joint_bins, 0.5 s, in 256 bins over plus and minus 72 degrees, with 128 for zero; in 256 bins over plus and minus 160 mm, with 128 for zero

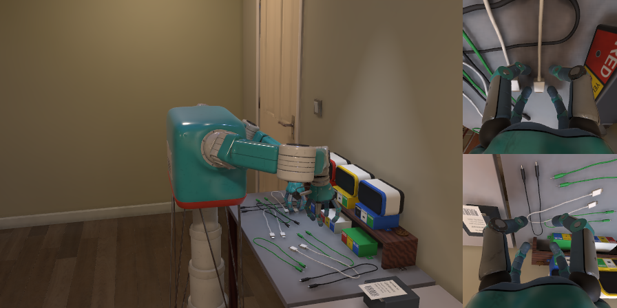R joints 61 89 -67 136 81 -73 12, 344 -333 216, 14 2 -99, 62 78 10, 54, tips 0 -34 123, 34 0 123, 0 34 123, -34 0 123. L joints 57 46 -78 88 74 -65 -83, 455 224 16, 0 -8 -100, 74 67 -6, 43, tips 0 28 123, 28 0 123, 0 -29 124, -27 0 123. Torso joints 506. Base. Camera -229 -1583 816, 20 94 -27, 98 -21 -1

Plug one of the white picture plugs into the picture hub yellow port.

128 128 128 128 128 128 128 108 128 128 128 128 128 128 128 128 128 128 128 128 128 127 128 127 128 128 127 86 128 128 128 128 128 128 128 129 128 128 128 128 128 128 128 128
